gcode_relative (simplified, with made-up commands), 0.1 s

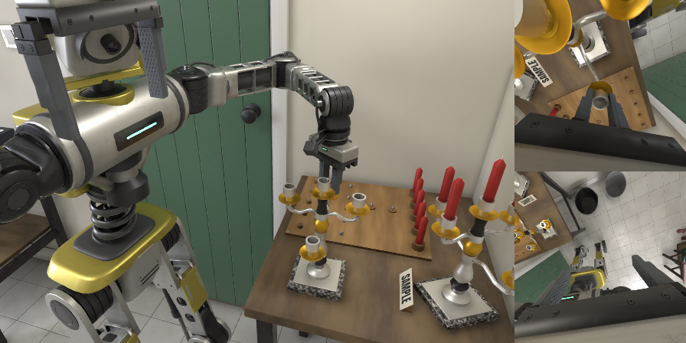R 286 -188 532, 0 0 -100, 0 -100 0, 110. L 378 288 185, 0 0 -100, -87 49 0, 26. Base. Camera 571 -433 648, -41 77 -50, 89 45 -3

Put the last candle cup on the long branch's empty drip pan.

T2 G91 G1 X0.4 Y0.0 Z0.0 A0.0 B0.0 C-11.7 S19.8
